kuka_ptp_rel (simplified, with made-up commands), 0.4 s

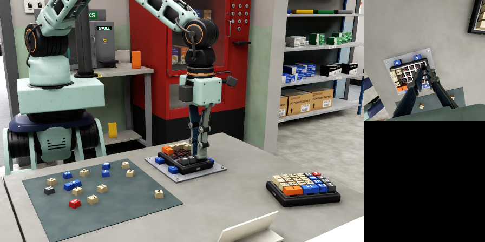R joints -21 50 13 74 -12 57 -62, 562 296 56, 1 0 -100, 99 14 1, 14. Torso joints 370. Camera 1341 -91 385, -88 38 -28, 40 92 0

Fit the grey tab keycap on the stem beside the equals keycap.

PTP_REL {A1 -0.08, A2 0.88, A3 -0.09, A4 -0.28, A5 -0.14, A6 -0.51, A7 0.05}
GRIP(4.8)
